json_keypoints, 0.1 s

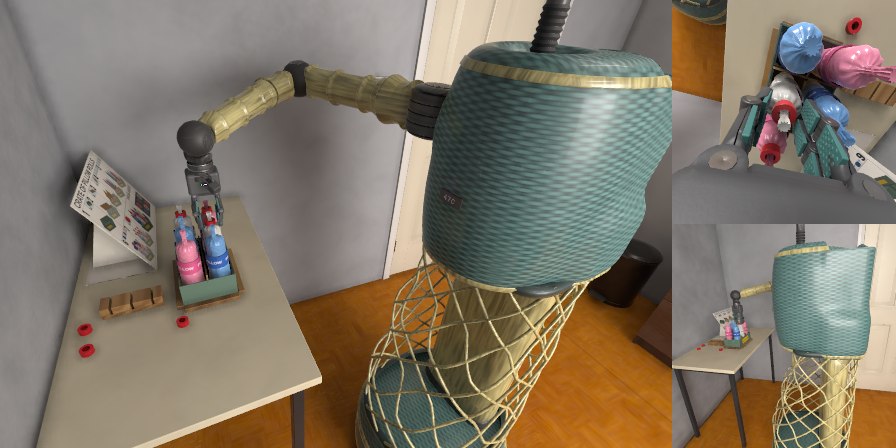R 619 -460 210, 1 0 -100, 100 -10 1, 40. Base. Camera 743 433 737, -44 -72 -54, -87 49 5
{"arm": {"points": [618.8, -459.4, 329.7, 589.5, -456.6, 209.5, 649.4, -462.4, 209.8]}, "base": [0.0, 0.0, 0.000]}

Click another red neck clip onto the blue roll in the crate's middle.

{"arm": {"points": [618.9, -459.5, 336.8, 589.6, -456.7, 216.6, 649.6, -462.5, 216.9]}}
